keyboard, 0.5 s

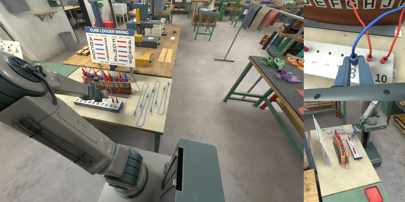R -332 545 555, -3 76 65, 100 2 2, 12. Base. Head -77 47. Camera 680, 0 73 68, 100 0 0

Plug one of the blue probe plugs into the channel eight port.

> a1 f26 w21 i7 q1 x12
